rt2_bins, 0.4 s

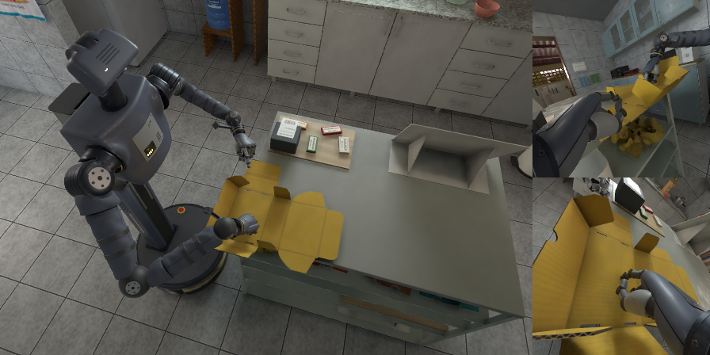R 464 -96 885, -3 -5 -100, 42 91 -6, 0, tips 33 78 95, 29 110 121, 6 40 64, -10 38 59, -22 37 54. L 360 211 889, 21 -65 -73, -72 40 -56, 0, tips 33 -78 95, 29 -110 121, 6 -40 64, -10 -38 59, -22 -37 55. Base. Camera 678 -565 2002, -15 54 -83, 96 27 1

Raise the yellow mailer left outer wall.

0 128 128 128 128 128 128 255 128 128 128 128 128 128 128 128 128 128 128 128 128 128 128 100 144 80 112 88 134 255 128 128 128 128 128 128 128 128 128 128 128 128 128 128 128 128 128 128
